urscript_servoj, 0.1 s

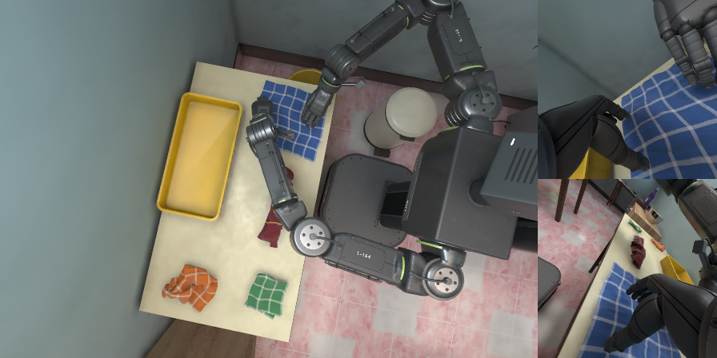R joints 82 68 -89 121 101 -52 -29, 424 -172 48, 0 0 -100, 25 97 0, 73, tips 13 -3 105, 18 82 105, 3 83 105, -11 82 103, -23 82 89. L joints 90 4 -98 61 108 -47 -25, 579 -119 48, 1 0 -100, -27 96 0, 68, tips 13 0 105, 17 -78 107, 4 -83 105, -11 -83 102, -23 -83 89. Torso joints 587. Base. Camera 499 146 995, 2 -7 -100, -96 -27 0
servoj([1.4324, 1.1835, -1.5515, 2.1107, 1.7590, -0.9131, -0.5024]) # right
rq_move(25) # right
set_thumb([0.013, -0.003, 0.105]) # right
set_index([0.018, 0.082, 0.105]) # right
set_middle([0.003, 0.083, 0.105]) # right
set_ring([-0.011, 0.082, 0.103]) # right
set_little([-0.023, 0.082, 0.089]) # right
servoj([1.5673, 0.0733, -1.7185, 1.0652, 1.8875, -0.8268, -0.4280]) # left
rq_move(41) # left
set_thumb([0.013, 0.000, 0.105]) # left
set_index([0.017, -0.078, 0.107]) # left
set_middle([0.004, -0.083, 0.105]) # left
set_ring([-0.011, -0.083, 0.102]) # left
set_little([-0.023, -0.083, 0.089]) # left
set_torso([0.587])
set_base([0.000, 0.000, 0.0000])

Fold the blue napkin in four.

servoj([1.4493, 1.2352, -1.5482, 2.1315, 1.6630, -0.8848, -0.3002]) # right
rq_move(22) # right
set_thumb([0.013, -0.004, 0.105]) # right
set_index([0.018, 0.083, 0.105]) # right
set_middle([0.003, 0.082, 0.105]) # right
set_ring([-0.011, 0.083, 0.103]) # right
set_little([-0.023, 0.083, 0.089]) # right
servoj([1.6572, 0.1601, -1.8221, 1.2824, 1.7565, -0.7204, -0.0535]) # left
rq_move(27) # left
set_thumb([0.013, 0.004, 0.105]) # left
set_index([0.017, -0.083, 0.106]) # left
set_middle([0.003, -0.083, 0.105]) # left
set_little([-0.023, -0.084, 0.089]) # left
